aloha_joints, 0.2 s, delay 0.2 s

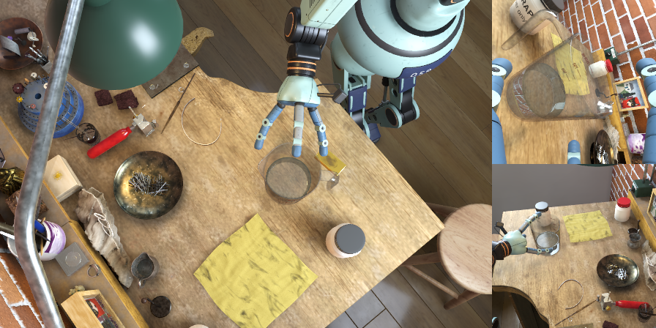R joints 91 31 136 114 72 -105, 178 -455 126, 83 -46 -32, -27 -83 49, 142, tips 0 -82 146, 71 41 146, -71 41 147. Torso joints 286. Camera 379 -647 1060, -22 9 -97, 39 92 0
[1.584, 0.540, 2.374, 1.988, 1.258, -1.839, 1.00, 0.000, -0.082, 0.146, 0.071, 0.041, 0.146, -0.071, 0.041, 0.147, 0.286]

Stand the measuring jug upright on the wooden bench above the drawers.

[1.668, 0.285, 2.378, 1.689, 1.031, -1.522, 1.00, 0.000, -0.082, 0.147, 0.072, 0.042, 0.146, -0.072, 0.041, 0.147, 0.286]
